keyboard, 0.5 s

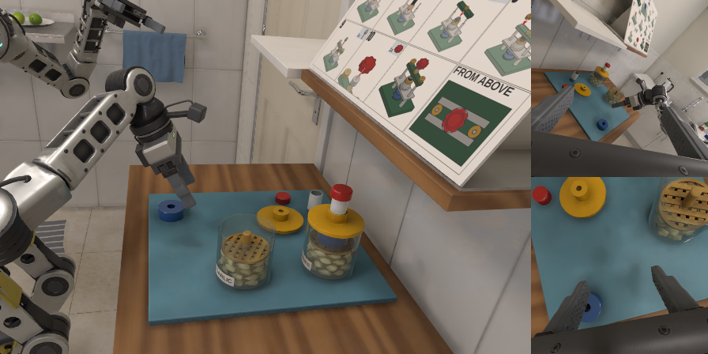R -103 397 704, 45 89 6, 16 -1 -99, 78. L -282 165 1097, 69 11 -71, -62 -43 -66, 110. Base. Camera 516, 5 45 89, 99 -10 0

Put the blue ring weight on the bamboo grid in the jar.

R> a54 f38 w60 q8 j4
